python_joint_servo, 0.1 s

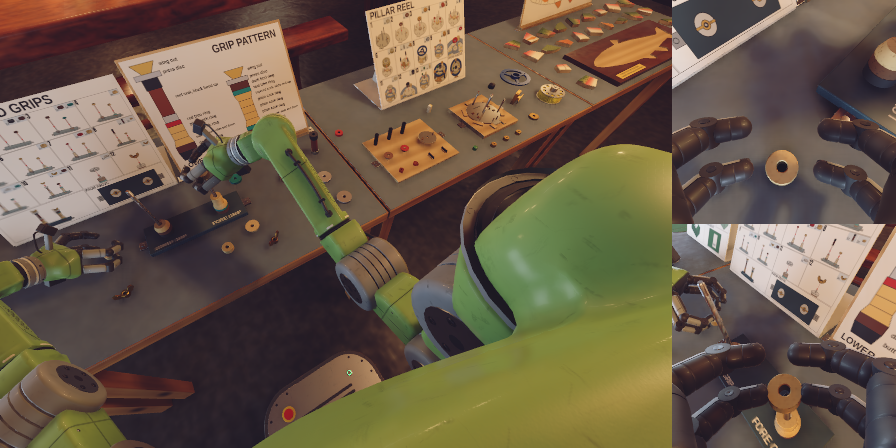R joints -6 -10 75 49 64 -81 70, 652 16 970, 56 67 -50, 77 -64 0, 15, tips 18 -20 128, 18 11 127, -18 19 130, -18 -19 130. L joints 26 15 54 22 77 -97 40, 671 285 827, 49 -58 -65, -76 -65 0, 46, tips 18 31 130, 18 -31 130, -18 -31 130, -18 31 130. Torso joints 621. Base. Camera 93 -34 1454, 46 -28 -85, -51 -86 0
right.servo_j([-0.105, -0.167, 1.302, 0.860, 1.112, -1.417, 1.221])
right.gripper.move(0.015)
right.move_thumb(0.018, -0.020, 0.128)
right.move_index(0.018, 0.011, 0.127)
right.move_middle(-0.018, 0.019, 0.130)
right.move_ring(-0.018, -0.019, 0.130)
left.servo_j([0.461, 0.266, 0.945, 0.390, 1.352, -1.687, 0.695])
left.gripper.move(0.046)
left.move_thumb(0.018, 0.031, 0.130)
left.move_index(0.018, -0.031, 0.130)
left.move_middle(-0.018, -0.031, 0.130)
left.move_ring(-0.018, 0.031, 0.130)
torso.move(0.621)
base.move(0.000, 0.000, 0.000)

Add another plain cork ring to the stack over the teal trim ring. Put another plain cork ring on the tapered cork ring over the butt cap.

right.gripper.move(0.014)
right.move_thumb(0.018, -0.021, 0.128)
right.move_index(0.018, 0.010, 0.126)
right.move_middle(-0.018, 0.011, 0.126)
right.move_ring(-0.018, -0.010, 0.126)
left.servo_j([0.507, 0.262, 0.891, 0.391, 1.514, -1.665, 0.587])
left.gripper.move(0.047)
left.move_thumb(0.018, 0.031, 0.131)
left.move_index(0.018, -0.031, 0.131)
left.move_middle(-0.018, -0.032, 0.130)
left.move_ring(-0.018, 0.032, 0.130)
